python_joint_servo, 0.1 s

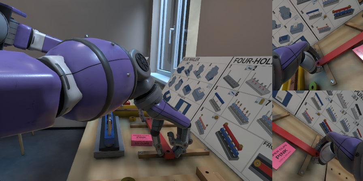R joints 93 43 -69 101 38 -73 59, 602 -158 27, 0 0 -100, 100 -3 0, 22, tips 15 28 124, 24 65 126, 7 65 126, -10 40 66. L joints 106 32 -85 95 41 -70 68, 609 68 27, 0 0 -100, -100 4 0, 22, tips 15 -28 125, 24 -65 126, 7 -65 126, -10 -40 66. Torso joints 325. Base. Camera 448 -521 247, 18 97 -19, 98 -18 4
right.servo_j([1.626, 0.747, -1.203, 1.759, 0.655, -1.271, 1.025])
right.gripper.move(0.022)
right.move_thumb(0.015, 0.028, 0.124)
right.move_index(0.024, 0.065, 0.126)
right.move_middle(0.007, 0.065, 0.126)
right.move_ring(-0.010, 0.040, 0.066)
left.servo_j([1.842, 0.551, -1.489, 1.661, 0.708, -1.228, 1.194])
left.gripper.move(0.022)
left.move_thumb(0.015, -0.028, 0.125)
left.move_index(0.024, -0.065, 0.126)
left.move_middle(0.007, -0.065, 0.126)
left.move_ring(-0.010, -0.040, 0.066)
torso.move(0.325)
base.move(0.000, 0.000, 0.000)

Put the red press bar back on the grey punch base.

right.servo_j([1.626, 0.747, -1.203, 1.759, 0.656, -1.272, 1.025])
right.gripper.move(0.006)
right.move_thumb(0.015, 0.027, 0.124)
right.move_index(0.024, 0.062, 0.125)
right.move_middle(0.007, 0.064, 0.125)
right.move_ring(-0.010, 0.040, 0.065)
left.gripper.move(0.006)
left.move_thumb(0.016, -0.039, 0.121)
left.move_index(0.023, -0.061, 0.124)
left.move_middle(0.006, -0.060, 0.123)
left.move_ring(-0.010, -0.040, 0.064)
